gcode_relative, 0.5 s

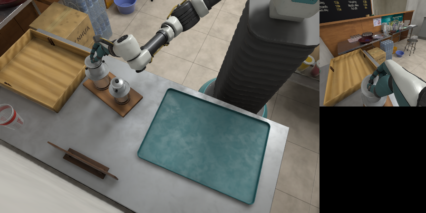R 372 -782 208, 32 -60 -73, -88 -48 0, 4, tips 15 33 124, 16 59 126, 7 44 64, -10 43 57, -22 41 52. Base. Camera 902 -380 943, -44 -10 -89, -21 98 0

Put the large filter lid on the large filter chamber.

G91 G1 X-0.3 Y-0.7 Z-8.7 A0.0 B0.0 C0.0 S0.0
M100 (thumb) 0.0 -1.1 0.0
M100 (index) -0.4 1.9 0.6
M100 (middle) 0.0 0.3 0.7
M100 (ring) 0.1 -0.1 1.2
M100 (little) -0.4 -1.1 1.1
